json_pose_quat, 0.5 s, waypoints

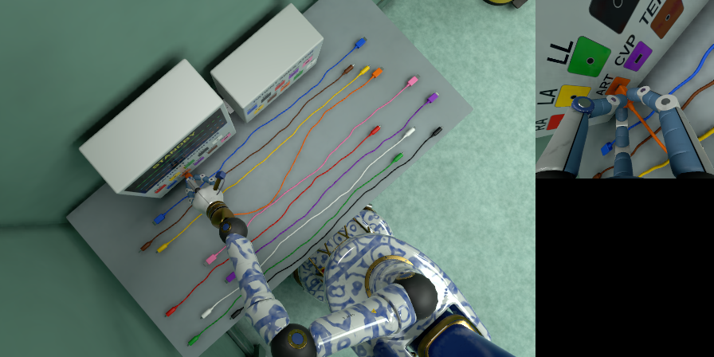R 669 240 62, 79 3 -61, -61 -5 -79, 6, tips 0 -5 141, 13 4 146, -15 3 146. Base. Camera 454 125 1274, 6 -5 -100, -66 -75 0
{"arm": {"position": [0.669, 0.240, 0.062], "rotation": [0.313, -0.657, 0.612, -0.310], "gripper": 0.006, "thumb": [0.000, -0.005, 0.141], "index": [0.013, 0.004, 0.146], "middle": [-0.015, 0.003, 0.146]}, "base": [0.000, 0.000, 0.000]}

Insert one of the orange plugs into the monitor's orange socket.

{"arm": {"position": [0.675, 0.239, 0.061], "rotation": [0.317, -0.655, 0.612, -0.309], "gripper": 0.000, "thumb": [0.000, 0.002, 0.138], "index": [-0.011, -0.004, 0.132], "middle": [0.011, -0.005, 0.131]}}
